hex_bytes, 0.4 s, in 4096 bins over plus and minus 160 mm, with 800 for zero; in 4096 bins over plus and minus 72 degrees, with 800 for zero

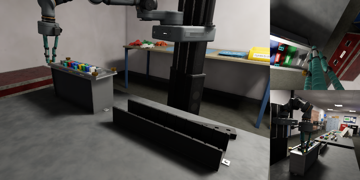R -472 198 957, -14 99 1, -86 -11 -50, 25. Base. Camera 408, 1 36 93, 100 -2 0

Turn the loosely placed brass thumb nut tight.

800800800803809D52D5B800800800
